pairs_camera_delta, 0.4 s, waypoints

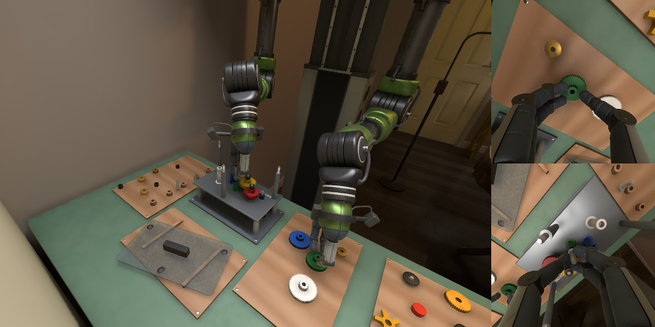R -18 24 596, -12 80 59, -22 -60 77, 0, tips 0 -8 145, 12 8 147, -12 2 145. L 166 199 500, -6 85 53, -15 52 -84, 18, tips 0 18 145, 12 -16 146, -12 -16 146. Base. Camera 459, 6 -85 -53

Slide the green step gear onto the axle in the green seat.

R: position x=-1 y=+8 z=+5 thumb thumb_x=+0 thumb_y=+4 thumb_z=-2 index index_x=+0 index_y=-7 index_z=-3 middle middle_x=+0 middle_y=-2 middle_z=-1 | L: position x=-1 y=+10 z=+6 rotation rx=-0.1 ry=+0.0 rz=+0.1 grip=-1 thumb thumb_x=+0 thumb_y=+0 thumb_z=+0 index index_x=+0 index_y=+0 index_z=+0 middle middle_x=+0 middle_y=+0 middle_z=+0 | base forward=+0 left=+0 turn_left=+0.0
